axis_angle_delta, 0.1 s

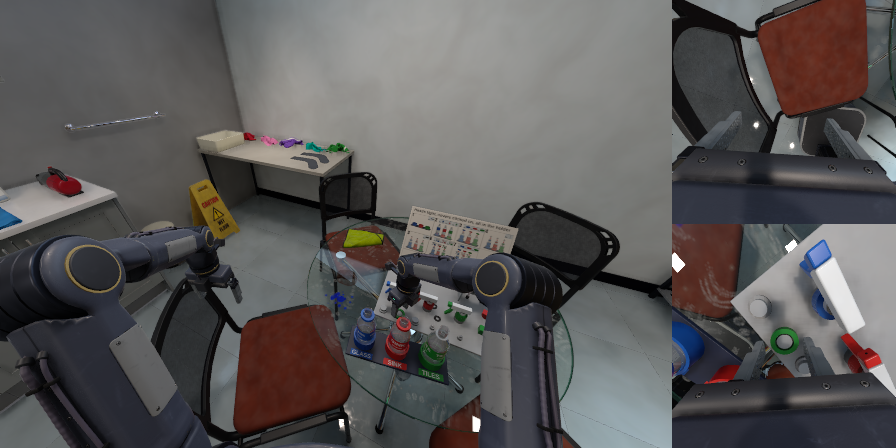R 570 -151 46, 0 0 -100, 68 -74 0, 50. L 445 422 182, 0 0 -100, 0 -100 0, 110. Base. Camera 60 13 759, 81 11 -57, 13 -99 0

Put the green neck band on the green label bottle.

right position: 0.0 -0.2 -1.7; rotation: -0.05 0.25 0.97 0.2
left position: 0.0 0.0 0.0; rotation: 0.75 -0.66 -0.06 0.1
base: 0.0 0.0 0.0
